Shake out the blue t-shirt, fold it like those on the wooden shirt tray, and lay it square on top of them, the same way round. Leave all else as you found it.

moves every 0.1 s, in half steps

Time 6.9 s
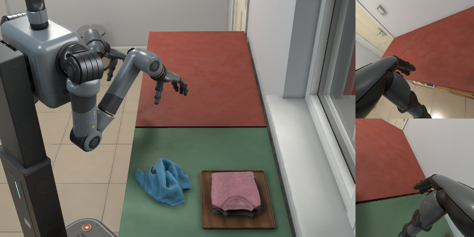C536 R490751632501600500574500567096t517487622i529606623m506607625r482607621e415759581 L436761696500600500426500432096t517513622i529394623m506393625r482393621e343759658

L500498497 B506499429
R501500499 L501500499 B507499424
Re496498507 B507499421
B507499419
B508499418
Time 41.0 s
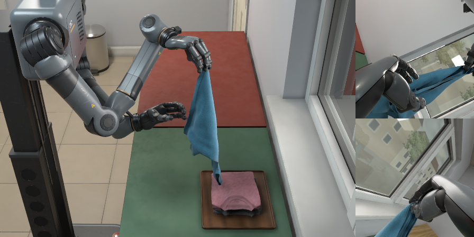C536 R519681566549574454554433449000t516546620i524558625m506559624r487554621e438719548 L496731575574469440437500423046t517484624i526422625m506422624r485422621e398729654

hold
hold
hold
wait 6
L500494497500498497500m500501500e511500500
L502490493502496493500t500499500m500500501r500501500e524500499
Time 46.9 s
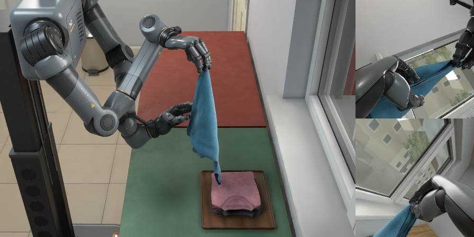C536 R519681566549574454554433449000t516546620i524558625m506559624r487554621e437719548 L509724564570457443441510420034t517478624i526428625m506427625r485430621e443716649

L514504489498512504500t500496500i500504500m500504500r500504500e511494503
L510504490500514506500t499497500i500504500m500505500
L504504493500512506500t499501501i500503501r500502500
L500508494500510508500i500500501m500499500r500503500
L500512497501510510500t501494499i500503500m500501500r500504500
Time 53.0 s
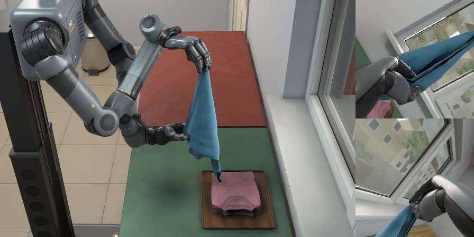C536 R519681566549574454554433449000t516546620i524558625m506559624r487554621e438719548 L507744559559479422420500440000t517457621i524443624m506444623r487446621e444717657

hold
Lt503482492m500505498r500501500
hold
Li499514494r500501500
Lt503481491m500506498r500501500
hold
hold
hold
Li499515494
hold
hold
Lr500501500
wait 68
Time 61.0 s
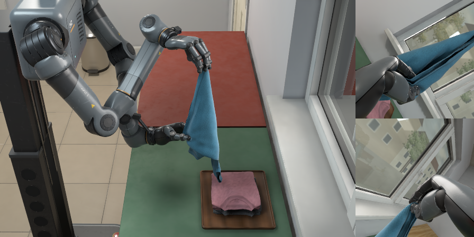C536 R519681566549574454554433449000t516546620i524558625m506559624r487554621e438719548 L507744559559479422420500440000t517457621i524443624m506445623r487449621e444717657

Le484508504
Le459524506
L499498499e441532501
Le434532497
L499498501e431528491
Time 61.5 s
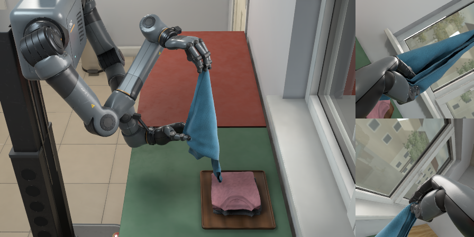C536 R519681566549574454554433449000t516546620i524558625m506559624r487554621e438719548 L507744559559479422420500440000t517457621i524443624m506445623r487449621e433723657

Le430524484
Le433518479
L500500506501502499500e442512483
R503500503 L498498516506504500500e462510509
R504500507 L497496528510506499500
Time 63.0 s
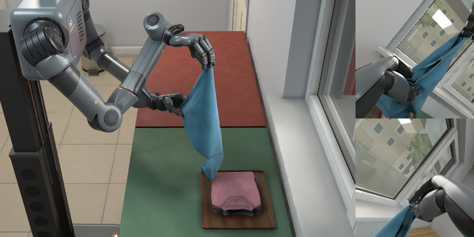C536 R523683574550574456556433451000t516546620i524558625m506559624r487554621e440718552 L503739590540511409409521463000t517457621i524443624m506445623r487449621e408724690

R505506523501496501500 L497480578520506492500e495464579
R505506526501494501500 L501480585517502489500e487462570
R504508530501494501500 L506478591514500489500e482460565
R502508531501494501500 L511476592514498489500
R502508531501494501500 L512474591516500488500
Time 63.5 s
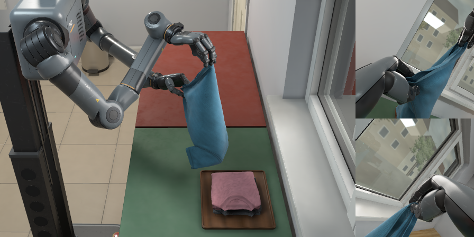C536 R524685581551576459559435453000t516546620i524558625m506559624r487554621e440717555 L505734614540522411412535469000t517457621i524443624m506445623r487449621e405714709

R501508530501494501500 L515474585516500488500
R499508525501494501500 L515476571519500488500
R498508518501494501500 L514476558520502486500
R498508516501494501500 L513476548524508485500
R497506514501496501500 L512478544529512481500
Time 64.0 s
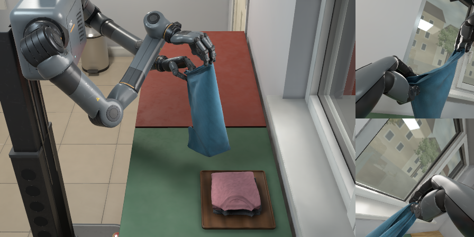C536 R524687588552577463563436456000t516546620i524558625m506559624r487554621e440718558 L509727631540534415417552482000t517457621i524443624m506445623r487449621e403702721

R498506513501496501500 L513478540530512479500
R497506511501496501500 L512480536530512482500
R497506511501496501500 L512478533532512481500
R498506510501496501500 L511480531530512479500
R500506508501494501500 L512480530529514481500
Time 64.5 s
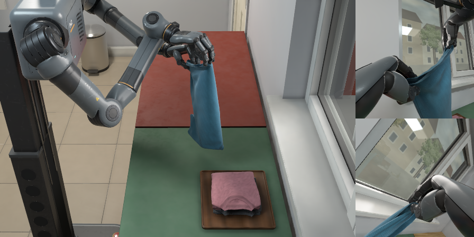C536 R524689591552578466565437458000t516546620i524558625m506559624r487554621e439718559 L512722641539551423427568508000t517457621i524443624m506445623r487449621e407690728

R498504507 L511480526530514482500
R498504507500496500500 L511480523530512482500
R497504508500496500500 L509478521529512481500
R497506508501496501500 L508478523529512481500
R497506508501496501500 L508478520530512482500
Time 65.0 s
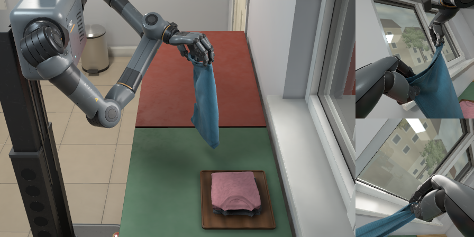C536 R524690593553579468568438460000t516546620i524558625m506559624r487554621e438719559 L515717647540564435443573536000t517457621i524443624m506445623r487449621e414673734

R498504507501496501500 L508476520529512484500
R498504507501496501500 L508474517526508486500
R498506507501494501500 L507474516521498496500
R497506506501494501500 L505474509518488505500
R494504506501496501500 L503472506514484509500
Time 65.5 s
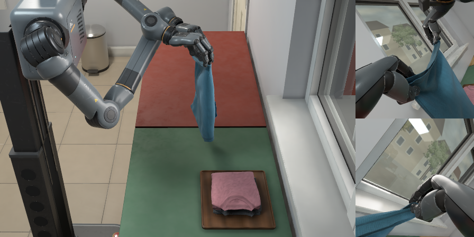C536 R523692595553580471570439462000t516546620i524558625m506559624r487554621e437719559 L517711652544575450445566551000t517457621i524443624m506446623r487449621e413666735

R494504506501496501500 L501470510512482510500
R494506506500494503500e500500492 L504470516514480512500
R494506506500494503500 L505470517512478513500
R494504506501496501500 L508470512511478512500
R494506503501496501500 L507470507511478512500
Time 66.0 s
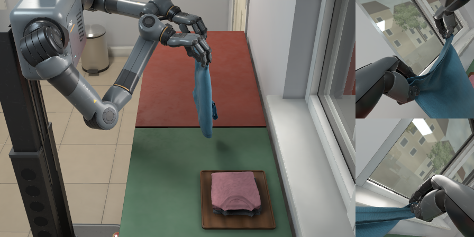C536 R522693597553581474573441465000t516546620i524558625m506559624r487554621e436720557 L518703656543584467429554545000t517457621i524444624m506446623r487449621e405689729

R494506503501496501500 L506470506511482509500
R493504504501496501500 L504472507510484507500
R493502504501496501500 L503474506508484509500e521508493
R494502503 L501478504508486509500
R496504501499498501500 L503480503507488507500
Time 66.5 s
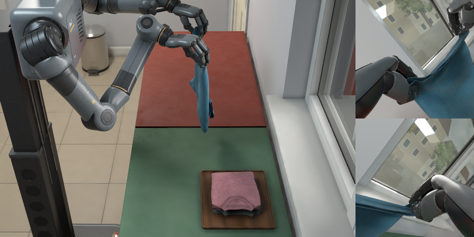C536 R520695598553582477575442467000t516546620i524558625m506559624r487554621e434721557 L519697658540590480419545538000t517457621i524444624m506446623r487449621e410692727

R497504500500498503500 L503484500506492506500
L501490499503496503500
L500496500503498500500
hold
R499498501 L499500501
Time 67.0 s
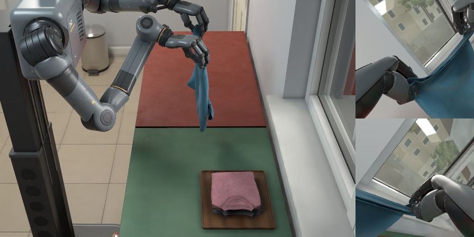C536 R520695598552582477575443467000t516546620i524558625m506559624r487554621e434721557 L519695658539591483417542536000t517457621i524444624m506446623r487449621e413691727

hold
hold
R500500500
hold
hold
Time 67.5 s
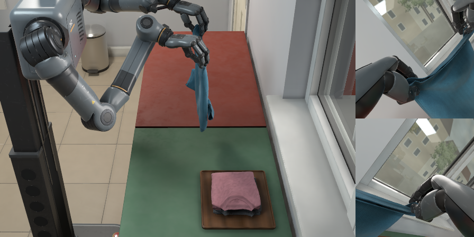C536 R520695598552582477575443467000t516546620i524558625m506559624r487554621e434721557 L519695658539591483417542536000t517457621i524444624m506446623r487449621e413691727

hold
hold
R500500500
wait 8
R510498504500494497500 L513498507497496497500
R521498510499490496500e519492482 L527498516496492493500
R531498515499488496500e535484470 L536498523496488490500
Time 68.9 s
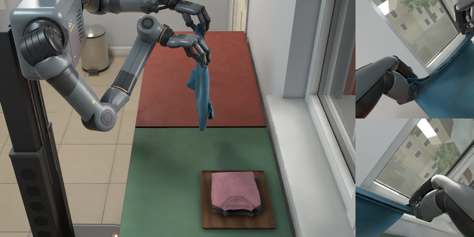C536 R522695600554581479576442470000t516546620i524558625m506559624r487554621e436720555 L522694660542589483417545533000t517457621i524444624m506446623r487449621e413692726

R536498515497486494500e539478463 L543498525497486489500
R535498514499486496500e536476463 L541496522497488489500
R532492511500488497500e538472467 L538490519497492489500
R547464505500492497500e553460483 L549464511499494493500
R551450501e557454493 L552450503
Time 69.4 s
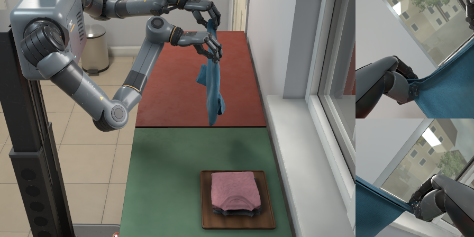C536 R533691603559579484576439479000t516546620i524558625m506559624r487553621e447712547 L534691665551585485419553524000t517457621i524444624m506445623r487449621e419696723

R484516501500500500500e499498479 L484518501500500500500
R419582500e444540465 L419584502
R470518498e485512490 L470518501
R551426498e548464524 L551426498
R520482500e511492509 L520480500
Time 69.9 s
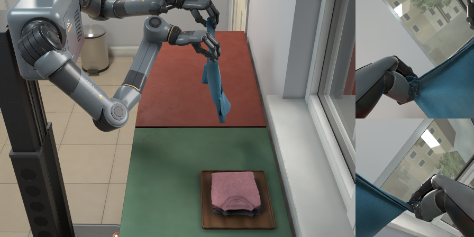C536 R531689603560578484575438479000t516546620i524558625m506559624r487553621e450710546 L533688665552584485419554524000t517457621i524444624m506445623r487449621e420695723

R452578499e447538476 L450578500
R484524498e483514491 L482528501
R550424500e549462525 L550424500
R514470500e518486510 L516468499
R439574500e445540475 L439576500
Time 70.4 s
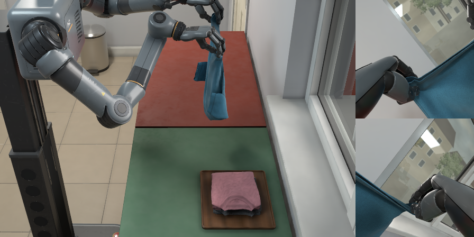C536 R532690603559579484576438479000t516546620i524558625m506559624r487553621e449710546 L534689665551584485419554524000t517457621i524444624m506445623r487449621e419695723

R449560499e457534481 L446564502
R503480500e511492506 L500480500
R528462501 L527462499
R524488499 L523490501
hold
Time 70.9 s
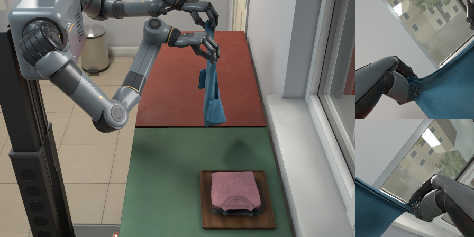C536 R530694603559579483576439479000t516546620i524558625m506559624r487553621e446712545 L531694666551585485419553524000t517457621i524444624m506445623r487449621e415697723

hold
hold
hold
hold
hold
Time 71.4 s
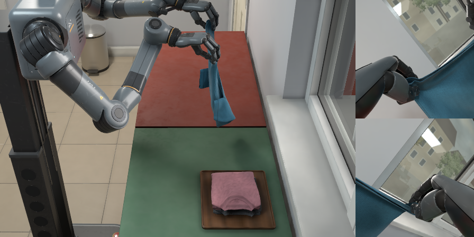C536 R529694603559579484576438479000t516546620i524558625m506559624r487553621e446712545 L531693666551585485419553524000t517457621i524444624m506445623r487449621e415697723

L506502500
R504502499 L506504500
R501502499 L501502499
R499500499
hold
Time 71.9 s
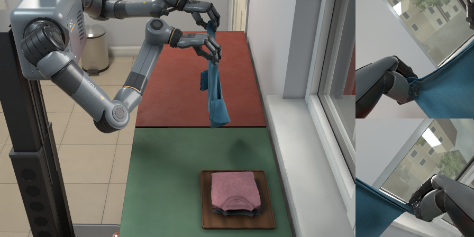C536 R530694603559579483576439479000t516546620i524558625m506559624r487553621e446712545 L532694665551585485419553524000t517457621i524444624m506445623r487449621e416697723

hold
hold
hold
hold
hold
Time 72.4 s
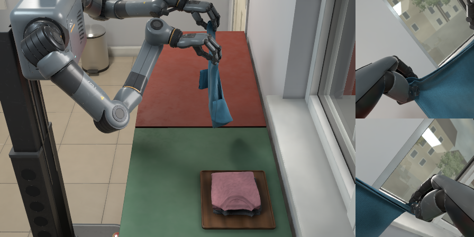C536 R530694603559579483576439479000t516546620i524558625m506559624r487553621e446712545 L532694665551585485419553524000t517457621i524444624m506445623r487449621e416697723

hold
hold
hold
hold
hold
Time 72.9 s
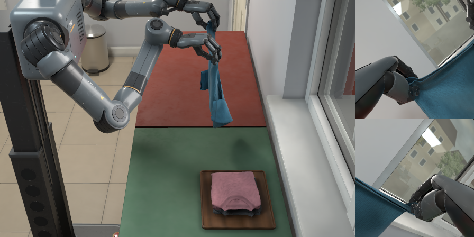C536 R530694603559579483576439479000t516546620i524558625m506559624r487553621e446712545 L532694665551585485419553524000t517457621i524444624m506445623r487449621e416697723

hold
hold
hold
hold
hold
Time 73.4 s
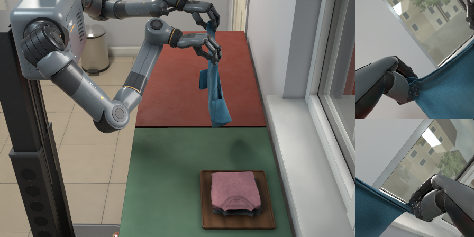C536 R530694603559579483576439479000t516546620i524558625m506559624r487553621e446712545 L532694665551585485419553524000t517457621i524444624m506445623r487449621e416697723

hold
hold
hold
hold
hold
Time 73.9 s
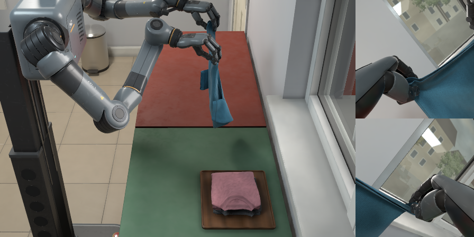C536 R530694603559579483576439479000t516546620i524558625m506559624r487553621e446712545 L532694665551585485419553524000t517457621i524444624m506445623r487449621e416697723

hold
hold
hold
hold
hold
hold
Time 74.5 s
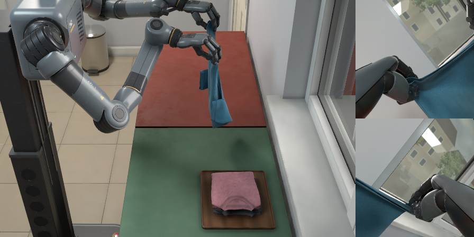C536 R530694603559579483576439479000t516546620i524558625m506559624r487553621e446712545 L532694665551585485419553524000t517457621i524444624m506445623r487449621e416697723

hold
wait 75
Re506496494
Re526474472
Re545450454
Re551436449
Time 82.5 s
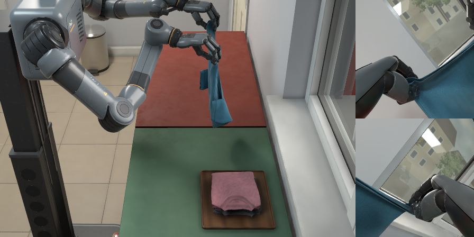C536 R530694603560579483576438479000t516546620i524558625m506559624r487553621e451707539 L532694666551585485419553524000t517457621i524444624m506445623r487449621e416697723

Re549430453
R500500500e546424459
R499500501e543420464
Re539418471
R499500499e534418478
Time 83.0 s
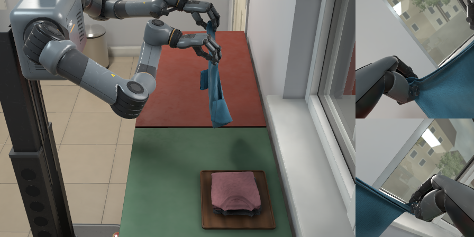C536 R530694603560578484576438479000t516546620i524558625m506559624r487553621e464686529 L532694665551585485419553524000t517457621i524444624m506445623r487449621e416697723

Re530414482 L500498500
Re527412491
R500500500e523410495
Re520408503
Re514412506
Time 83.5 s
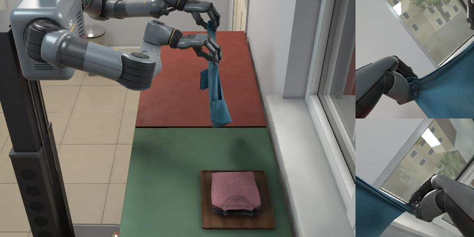C536 R530694603560579484576438479000t516546620i524558625m506559624r487553621e471663527 L532694665551585485419553524000t517457621i524444624m506445623r487449621e416697723

R497498500499498501500e510410510
R499500499e507406519
Re502410526
Re498412532
R500500500e494414537
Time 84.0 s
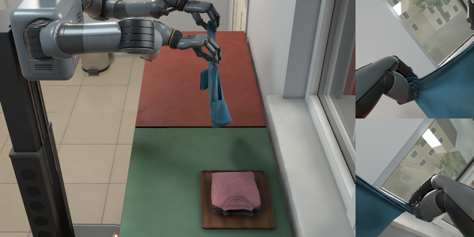C536 R530694603560579484576438480000t516546620i524558625m506559624r487553621e472639533 L532694665551585485419553524000t517457621i524444624m506445623r487449621e416697723

R501498499e489414544
R500498497e483416549
R497498500499502501500e480424552
R490498507500502506500e486454538 L507502507501504501500
R481500518503502511500e495482518 L515502516501508504500
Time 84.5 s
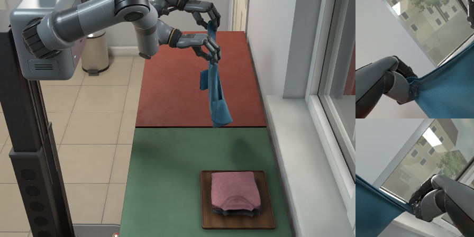C536 R529694604558580484577440479000t516546620i524558625m506559624r487553621e468619545 L533694666550585484419552526000t517457621i524444624m506445623r487449621e416696724

R475502526504502516500e500496511 L519502520501512504500
R471504530505504517500e501500513 L522504523501514504500
R467502537504504518500e501500518 L522504526501516507500
R462502542505506520500e502502523 L522504529501518507500
R459504547508508523500e504504527 L522504529503518506500t503480491
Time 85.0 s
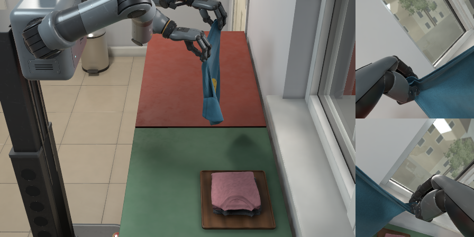C536 R520696614542590486585456472000t516546620i524558625m506559624r487553621e469619549 L539696673542588479421547539000t517457621i524444624m506445623r487449621e419683730

R456504550508508526500 L522506529504518507500
R455506554508510526500 L521508527504520507500
R455508557509512524500 L521506525504520507500
R453508561511512526500 L519508523506520506500
R453508564512512527500e503516544 L515508522507520504500
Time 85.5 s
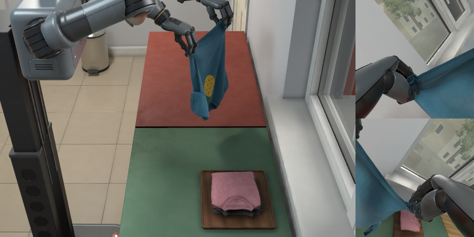C536 R507698630519598492590480460000t516546620i524558625m506559624r487553621e470622558 L544698680533591476427541555000t517457621i524444624m506445623r487449621e426674731

R455508565512514527500 L511508517507518504500
R453508567512516527500 L508508514508518503500
R455510565514518526500 L504510513508518503500
R459510564515520524500 L500510511510516502500
R462510561515520522500 L498508510510514499500
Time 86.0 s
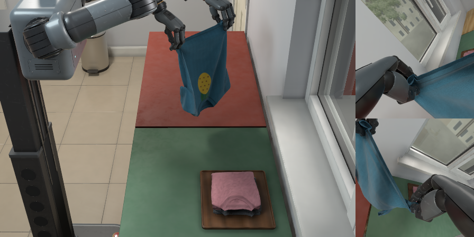C536 R495701649494600504583507445000t516546620i524558625m506559624r487553621e471629571 L545701683527594479436534569000t517457621i524444624m506445623r487449621e432675728

R463510560515520522500e493522542 L496508507510514499500
R465510559515518522500i499485494 L494510506510512499500
R466510557515518519500 L493510507510512496500
R469510554515518516500 L493508507510512496500
R472510552517518515500 L491508505509510497500
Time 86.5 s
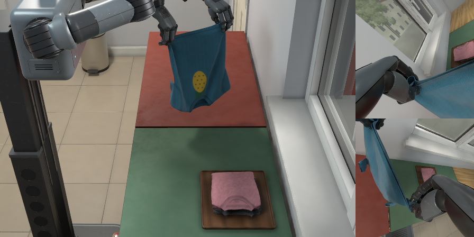C536 R486704665479596520569529434000t516546620i524558625m506559624r487553621e469636582 L544703685528595484445529579000t517457621i524444624m506445623r487449621e433675728

R475510546515518513500 L490508504509508497500
R478508543512516513500 L489508503509508497500
R479506539511514512500 L490506501507508496500
R481506535512512510500e491500517 L490504501506508497500
R485506528511510509500e490486515 L490504501504506499500
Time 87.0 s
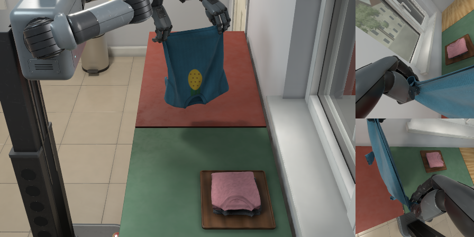C536 R480706677473590535556544429000t516546620i524558625m506559624r487553621e467640589 L541705687529595488452525584000t517457621i524444624m506445623r487449621e431675728

R490504521507508507500e490488512 L493504498503504497500
R494502511e494498508 L496502498m500506497
hold
hold
hold
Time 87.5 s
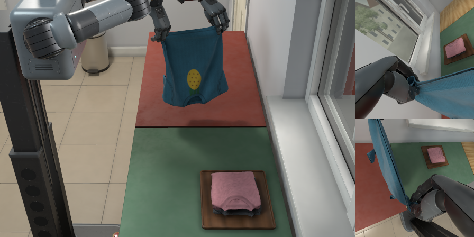C536 R479706679472588537553547429000t516546620i524558625m506559624r487553621e465639591 L540706687530595489453525585000t517457621i524444624m506445623r487449621e430675729

hold
hold
hold
hold
hold
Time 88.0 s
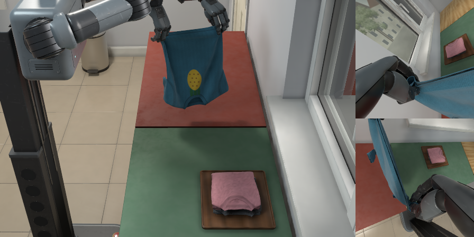C536 R479706679472588537553547429000t516546620i524558625m506559624r487553621e465639591 L540706687530595489453525585000t517457621i524444624m506445623r487449621e430675729

hold
hold
hold
hold
hold
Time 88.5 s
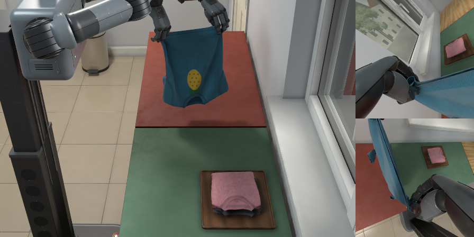C536 R479706679472588537553547429000t516546620i524558625m506559624r487553621e465639591 L540706687530595489453525585000t517457621i524444624m506445623r487449621e430675729

hold
hold
hold
hold
hold
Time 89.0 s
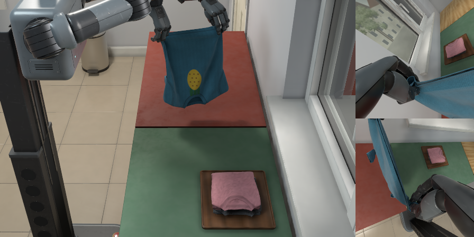C536 R479706679472588537553547429000t516546620i524558625m506559624r487553621e465639591 L540706687530595489453525585000t517457621i524444624m506445623r487449621e430675729

hold
hold
hold
hold
hold
hold
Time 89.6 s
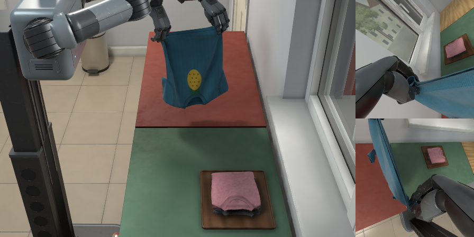C536 R479706679472588537553547429000t516546620i524558625m506559624r487553621e465639591 L540706687530595489453525585000t517457621i524444624m506445623r487449621e430675729

Re503510497
Re507526496
R497500500e507534496
R496508501503502500500e506524494 L500508494501502501500
R493518501504504502500e504516496 L499518487503504503500
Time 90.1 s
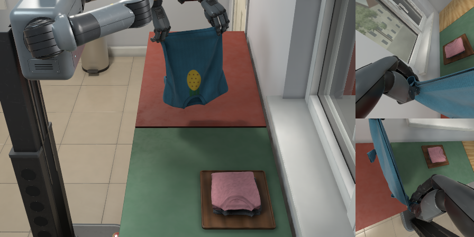C536 R479707679472588538552547429000t516546620i524558625m506559624r487553621e467645590 L540707686529595489454524586000t517457621i524444624m506445623r487449621e431675729

R493528498506506503500e507522490 L498528483503504500500
R493538496507508504500 L498538480503504500500
R496544490508508506500 L498542477504504502500
R495548483508510506500 L499544470504504502500
R495548472508512506500 L498546460506502500500
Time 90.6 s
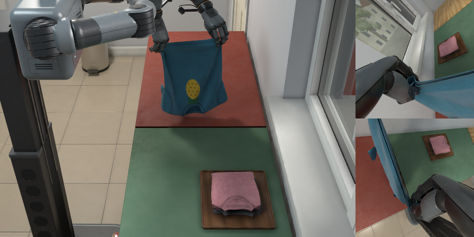C536 R478718677472584546544554429000t516546620i524558625m506559624r487553621e469651585 L539718680527596491457520588000t517457621i524444624m506445623r487449621e432679727

R497548462508512506500 L498546452504502499500
R495548452508512506500 L497548445504502499500
R496550446508514506500 L498548443504502499500
R497552442510514504500e517522437 L499550438504502499500
R496554440510514504500 L499552435506502497500
